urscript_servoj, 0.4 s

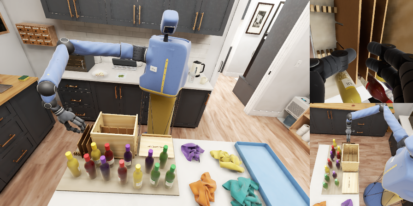R joints 102 55 -118 91 -63 35 19, 759 -363 218, -17 47 -87, -29 82 50, 17, tips 0 -20 177, 15 19 178, -15 19 178. Torso joints 855. Base. Camera 1250 305 1016, -77 -22 -59, -34 94 9
servoj([1.7887, 0.9514, -2.0582, 1.5830, -1.0928, 0.6142, 0.3373])
rq_move(227)
set_thumb([0.000, -0.020, 0.177])
set_index([0.015, 0.019, 0.178])
set_middle([-0.015, 0.019, 0.178])
set_torso([0.855])
set_base([0.000, 0.000, 0.0000])

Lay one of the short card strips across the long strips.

servoj([1.7324, 0.9472, -2.0515, 1.5809, -1.0535, 0.5821, 0.3392])
rq_move(240)
set_thumb([0.000, -0.016, 0.177])
set_index([0.015, 0.014, 0.178])
set_middle([-0.015, 0.015, 0.178])
set_base([0.000, 0.000, 0.0001])
